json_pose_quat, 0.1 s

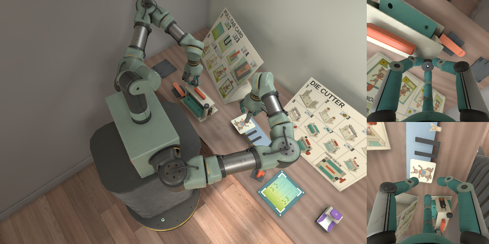R 497 -62 167, 0 0 -100, -95 32 0, 44, tips 0 -30 146, 26 15 147, -26 15 147. L 377 265 122, 1 0 -100, -93 37 -1, 22, tips 0 19 145, 17 -9 146, -17 -9 145. Base. Camera -24 -430 1110, 21 44 -87, 89 -45 -1
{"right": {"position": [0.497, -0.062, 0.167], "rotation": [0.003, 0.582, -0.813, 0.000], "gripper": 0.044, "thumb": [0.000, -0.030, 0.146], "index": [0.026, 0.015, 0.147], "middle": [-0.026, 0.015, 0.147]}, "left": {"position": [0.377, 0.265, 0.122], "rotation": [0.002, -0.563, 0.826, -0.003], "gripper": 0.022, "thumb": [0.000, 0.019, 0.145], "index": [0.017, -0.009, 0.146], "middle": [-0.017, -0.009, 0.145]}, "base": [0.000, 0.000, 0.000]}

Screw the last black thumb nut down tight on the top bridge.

{"right": {"thumb": [0.000, -0.030, 0.147], "index": [0.026, 0.016, 0.146]}, "left": {"position": [0.378, 0.265, 0.128], "rotation": [0.001, -0.611, 0.792, -0.003], "gripper": 0.026, "thumb": [0.000, 0.022, 0.145], "index": [0.019, -0.010, 0.146], "middle": [-0.019, -0.011, 0.145]}}
